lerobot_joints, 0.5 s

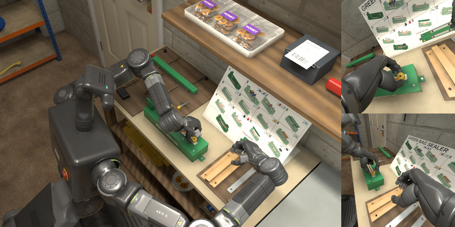R joints 107 65 -83 77 139 -78 -30, 522 -303 950, -28 44 -85, 64 75 17, 35, tips 15 22 124, 21 72 125, 4 72 125, -12 73 122, -28 74 109. L joints 119 -5 -94 97 72 -99 127, 459 -121 891, 6 -12 -99, -91 -41 0, 16, tips 15 -30 124, 24 -62 125, 7 -60 125, -10 -43 56, -22 -42 51. Torso joints 152. Base. Camera -14 -746 2000, 32 55 -77, 86 -51 0
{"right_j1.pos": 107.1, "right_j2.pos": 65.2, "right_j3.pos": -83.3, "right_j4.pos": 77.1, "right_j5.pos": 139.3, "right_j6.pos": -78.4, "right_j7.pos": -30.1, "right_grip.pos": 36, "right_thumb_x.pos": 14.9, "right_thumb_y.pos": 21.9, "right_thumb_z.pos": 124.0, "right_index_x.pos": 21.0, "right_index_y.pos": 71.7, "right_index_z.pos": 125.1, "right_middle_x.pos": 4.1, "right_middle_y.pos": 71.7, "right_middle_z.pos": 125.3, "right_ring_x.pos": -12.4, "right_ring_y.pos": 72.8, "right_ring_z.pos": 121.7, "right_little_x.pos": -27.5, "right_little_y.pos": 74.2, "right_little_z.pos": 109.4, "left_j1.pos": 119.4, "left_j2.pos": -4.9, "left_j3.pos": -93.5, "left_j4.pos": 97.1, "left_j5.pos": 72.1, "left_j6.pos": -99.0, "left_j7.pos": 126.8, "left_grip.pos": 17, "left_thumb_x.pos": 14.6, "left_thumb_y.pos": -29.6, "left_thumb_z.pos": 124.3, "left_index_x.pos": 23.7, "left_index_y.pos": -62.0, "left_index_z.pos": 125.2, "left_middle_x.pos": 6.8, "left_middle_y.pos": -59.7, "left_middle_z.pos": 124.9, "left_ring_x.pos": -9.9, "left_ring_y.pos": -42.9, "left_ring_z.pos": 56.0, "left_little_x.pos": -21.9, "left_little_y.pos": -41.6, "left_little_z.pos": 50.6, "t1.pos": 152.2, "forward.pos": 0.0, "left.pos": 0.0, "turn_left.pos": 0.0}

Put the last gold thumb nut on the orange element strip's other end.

{"right_j1.pos": 107.4, "right_j2.pos": 65.3, "right_j3.pos": -83.2, "right_j4.pos": 77.2, "right_j5.pos": 139.2, "right_j6.pos": -78.5, "right_j7.pos": -29.8, "right_grip.pos": 36, "right_thumb_x.pos": 15.0, "right_thumb_y.pos": 21.6, "right_thumb_z.pos": 124.0, "right_index_x.pos": 21.0, "right_index_y.pos": 71.9, "right_index_z.pos": 125.2, "right_middle_x.pos": 4.1, "right_middle_y.pos": 71.9, "right_middle_z.pos": 125.3, "right_ring_x.pos": -12.5, "right_ring_y.pos": 72.7, "right_ring_z.pos": 121.8, "right_little_x.pos": -27.5, "right_little_y.pos": 74.2, "right_little_z.pos": 109.4, "left_j1.pos": 117.9, "left_j2.pos": 2.6, "left_j3.pos": -91.9, "left_j4.pos": 102.2, "left_j5.pos": 68.1, "left_j6.pos": -84.7, "left_j7.pos": 90.1, "left_grip.pos": 2, "left_thumb_x.pos": 15.9, "left_thumb_y.pos": -42.6, "left_thumb_z.pos": 120.7, "left_index_x.pos": 21.8, "left_index_y.pos": -53.1, "left_index_z.pos": 122.3, "left_middle_x.pos": 6.6, "left_middle_y.pos": -58.7, "left_middle_z.pos": 125.0, "left_ring_x.pos": -10.1, "left_ring_y.pos": -42.8, "left_ring_z.pos": 55.9, "left_little_x.pos": -21.5, "left_little_y.pos": -41.6, "left_little_z.pos": 50.5, "t1.pos": 150.6, "forward.pos": 0.0, "left.pos": 0.0, "turn_left.pos": 0.0}
